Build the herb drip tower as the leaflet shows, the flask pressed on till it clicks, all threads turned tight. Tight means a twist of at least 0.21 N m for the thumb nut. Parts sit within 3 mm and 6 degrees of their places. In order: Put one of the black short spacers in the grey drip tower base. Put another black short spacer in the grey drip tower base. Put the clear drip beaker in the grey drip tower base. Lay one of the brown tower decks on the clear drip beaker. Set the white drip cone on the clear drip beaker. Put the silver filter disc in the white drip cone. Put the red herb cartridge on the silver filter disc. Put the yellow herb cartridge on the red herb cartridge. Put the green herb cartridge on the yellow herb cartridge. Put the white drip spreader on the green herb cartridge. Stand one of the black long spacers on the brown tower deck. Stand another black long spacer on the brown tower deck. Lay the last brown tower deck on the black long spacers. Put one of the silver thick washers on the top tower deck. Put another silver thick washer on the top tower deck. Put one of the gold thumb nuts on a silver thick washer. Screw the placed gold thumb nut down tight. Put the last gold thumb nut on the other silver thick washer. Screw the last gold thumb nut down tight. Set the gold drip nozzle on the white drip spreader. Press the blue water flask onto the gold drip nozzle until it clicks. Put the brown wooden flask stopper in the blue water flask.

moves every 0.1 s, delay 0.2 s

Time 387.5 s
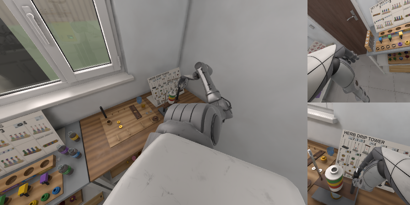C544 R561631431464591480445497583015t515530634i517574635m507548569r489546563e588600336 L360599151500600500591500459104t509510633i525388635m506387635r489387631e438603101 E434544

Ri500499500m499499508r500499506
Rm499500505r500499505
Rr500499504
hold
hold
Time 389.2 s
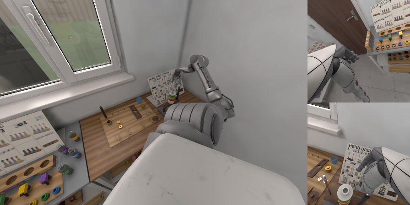C544 R538613426464591481448497585018t515527634i517575635m506547580r489544571e588599336 L360599151500600500591500459104t509510633i525388635m506387635r489387631e438603101 E434544

R447501487500505500500
R447503487500506500500
R446504487500507501500
R446506487500507501500
R447507487500507500500
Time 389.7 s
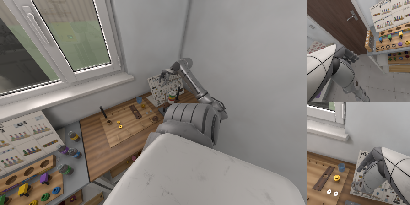C544 R513614421463591484455498589018t515527634i517575635m506547580r489544571e581607337 L360599151500600500591500459104t509510633i525388635m506387635r489387631e439603101 E434544

R447508487500507500500
R447508487499507500500
R447507487499507500500
R447507487500507500500
R447508487500507500500
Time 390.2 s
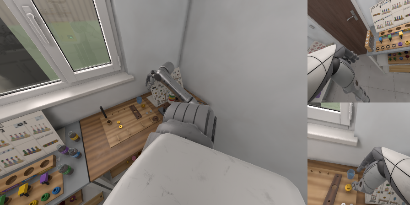C544 R485618415461591487467499594018t515527634i517575635m506547580r489544571e567614342 L360599151500600500591500459104t509510633i525388635m506387635r489387631e439603101 E434544

R447508487500507501500
R447508487500507501500
R447508487500507500500
R447509487500507500500
R447509488500506500500
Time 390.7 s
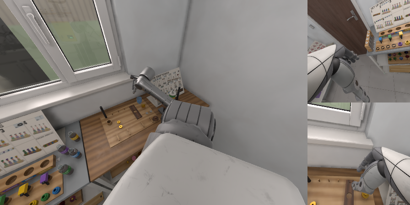C544 R458622409460591492479499598018t515527634i517575635m506547580r489544571e545622345 L360599151500600500591500459104t509510633i525388635m506387635r489387631e439603101 E434544

R447511488500505500500
R448512488500504500500
R449514487500504500500
R449516488500504500500
R449517488500503500500
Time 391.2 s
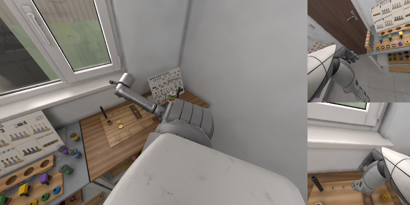C544 R430628403460591496489500599018t515527634i517575635m506547580r489544571e521626345 L360599151500600500591500459104t509510633i525388635m506387635r489387631e439603101 E434544

R449518488500502501500
R452518489500502501500
R456518490e465498492
R464515491e471497494
R473512493e478497494
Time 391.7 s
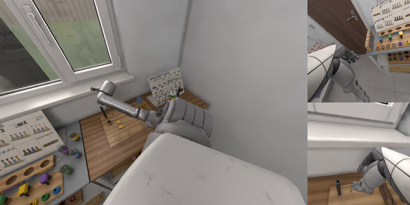C544 R404637397460591497494501600018t515527634i517575635m506547580r489544571e500626340 L360599151500600500591500459104t509510633i525388635m506387635r489387631e440603101 E434544

R484507497e485498496
R494503499e493499498
R500501500500501500500e498500499
hold
hold
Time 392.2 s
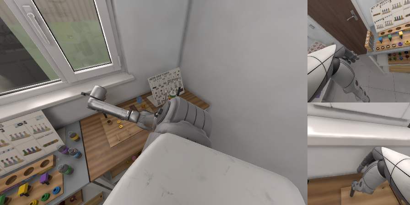C544 R394642395460591497494500600018t515527634i517575635m506547580r489544571e494625339 L360599151500600500591500459104t509510633i525388635m506387635r489387631e440603101 E434544

R502509500
R502518500
R502522500
R502519501
R502517501
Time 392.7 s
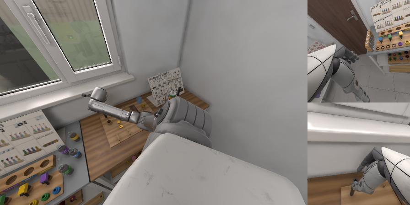C544 R394647395460592498495500600018t515527634i517575635m506547580r489544571e494627337 L360599151500600500591500459104t509510633i525388635m506387635r489387631e440603101 E434544

R502515500t500501500
R502510500t501504500i500497500
hold
R501501500t500504500i499497500
Rt500503500i499497500
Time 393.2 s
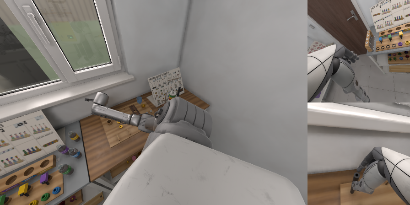C544 R394654395460592498495500600013t515530634i517573635m506547580r489544571e495628336 L360599151500600500591500459104t509510633i525388635m506387635r489387631e440603101 E434544

Rt501503500i500496500
Rt500503500i500496500
Rt500503500i500496500
Rt500503500i500496500
Rt500503500i500495500
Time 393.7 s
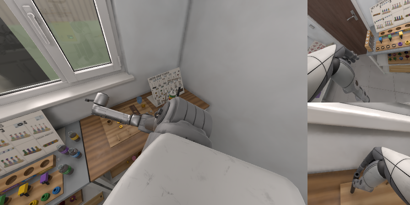C544 R394655395460592498495500600006t516535634i517568635m507547580r489544571e495629335 L360599151500600500591500459104t509510633i525388635m506387635r489387631e440603101 E434544

Rt500499500i500499500
Rt500507498i501493498m500500499r500500499
Rt501515495i502487495m500500496r500500497
Rt502520493i503482493
Rt502519493m500500497r500500497
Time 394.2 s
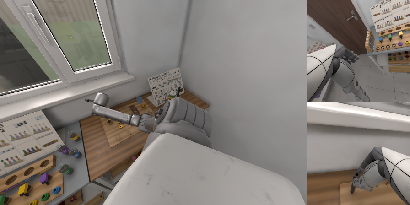C544 R394655395460592498495500600003t516537634i517565635m507547579r489544570e495628335 L360599151500600500591500459104t509510633i525388635m506387635r489387631e440603101 E434544

Rt502519493m500500497r500500497
Rt502519494m500500497r500500497
R502499501t501518494m500500497r500500497
Rt501518494m500500497r500501497
Rt501519493i503482493m500500497r500501497
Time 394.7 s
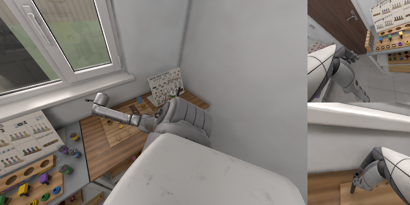C544 R394655395460592498495500600003t516537634i517564635m507548574r489544565e495629335 L360599151500600500591500459104t509510633i525388635m506387635r489387631e440603101 E434544

R501499501t502519493m500500497r500501497
Rt502519493m500500497
Rt501519493m500500497r500501498
R501494500t501518493m500501498
R501486500t501518493r500501499
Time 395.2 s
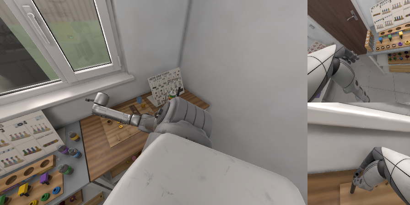C544 R394655395460592498495500600003t516537634i517564635m507548569r489545561e495628336 L360599151500600500591500459104t509510633i525388635m506387635r489387631e440603101 E434544

R502478500t501518493
R503475500t501518494e499494508
R513476501500499500500t501518494
R529480504t501518494
R544483506500498500500t502519494
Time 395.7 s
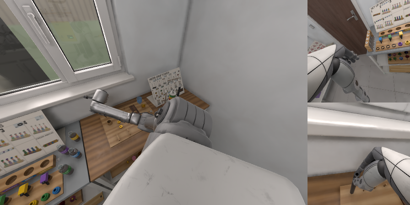C544 R395646395460591498495500600003t516537634i517564635m507549568r489546560e496627338 L360599151500600500591500459104t509510633i525388635m506387635r489387631e440603101 E434544

R553485507500497500500t502519494
R556485507500496500500t502519493e547501509
R555482507499495500500t502519493e548497510
R553478507499495500500t502519493e545494510
R552475507499495500500t501518493e544492510
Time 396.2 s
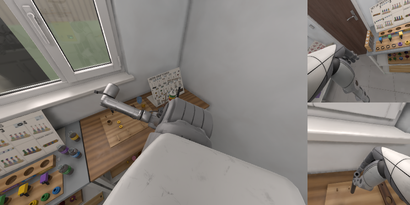C544 R418638398459591497490499599003t516537634i517564635m507549568r489546560e518628342 L360599151500600500591500459104t509510633i525388635m506387635r489387631e440603101 E434544

R552473507500494499500t501518493
R551471507500493499500t501518493
R550470506500493500500t501518494
R550469506499494500500t501518494
R550469506499494500500t501518494
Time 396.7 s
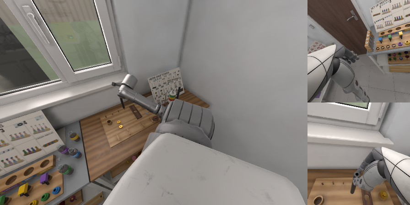C544 R444625401460591492480499598003t516537634i517564635m507549568r489546560e540623346 L360599151500600500591500459104t509510633i525388635m506387635r489387631e439603101 E434544

R549469506499494499500t502519494
R549469507500493499500t502519493
R549469507500493500500t502519493
R550469506500494500500t502519493
R550469506499494500500t501518493
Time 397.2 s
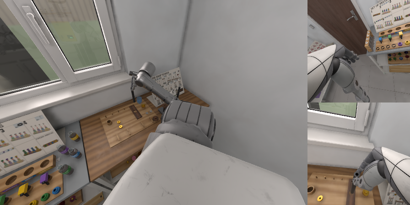C544 R471608404462591487468500595003t516537634i517564635m507549568r489546560e559614347 L360599151500600500591500459104t509510633i525388635m506387635r489387631e439603101 E434544

R549468506499494500500t501518493
R549469506500494500500t501518493
R549469506500495499500t501519494
R549469506500495499500t501518494
R549469506500494499500t501519494
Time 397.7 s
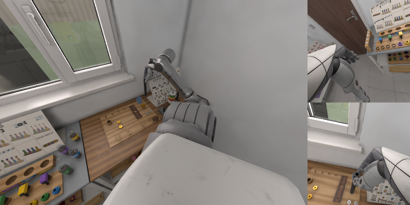C544 R496592407463591484459500591003t516537634i517564635m507549568r489546560e573605346 L360599151500600500591500459104t509510633i525388635m506387635r489387631e439603101 E434544

R550470506499494500500t502519493
R548471506499494500500t502519493
R546473505500494500500t502519493e525471497
R540479505500495499500t501519493e524472496
R531486503500496499500t501518493e515482497
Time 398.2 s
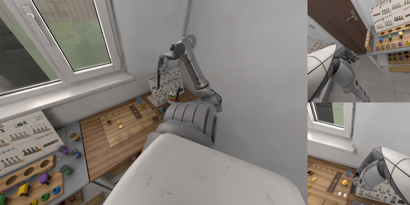C544 R520578410465591480449500586003t516537634i517564635m507549568r489546560e583594346 L360599151500600500591500459104t509510633i525388635m506387635r489387631e439603101 E434544

R519493501500497500500t501519493
R508497500t501519493
Rt501518493
Rt501518493
Rt501518494
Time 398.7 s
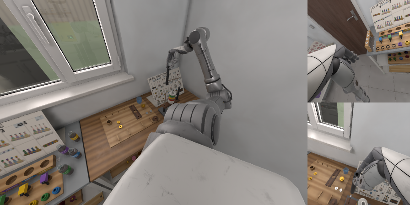C544 R528574411466592478445500584003t516537634i517564635m507549568r489546560e587589345 L360599151500600500591500459104t509510633i525388635m506387635r489387631e439603101 E434544

Rt501519494
Rt501519494
Rt502519493
Rt502519493
Rt502519493
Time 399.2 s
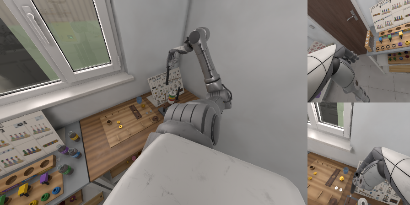C544 R528574411466592478445500584003t516537634i517564635m507549568r489546560e587589345 L360599151500600500591500459104t509510633i525388635m506387635r489387631e439603101 E434544

R501499498t501519493
Rt501519493
R501501499t501519493
R501509499t501519493
R502519498t501519493
R502524498500500501500t501519493
R502524498t501519493
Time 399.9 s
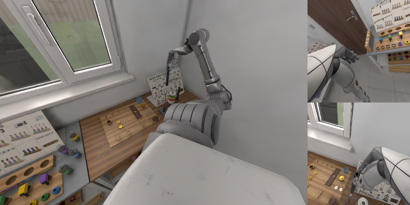C544 R529579411466592478445500584003t516537634i517564635m507549568r489546560e587592343 L360599151500600500591500459104t509510633i525388635m506387635r489387631e439603101 E434544

R501519499t501519493
R501513499t501519493
R501509499t501519493
R501507499t501519493
R501504499t501519493
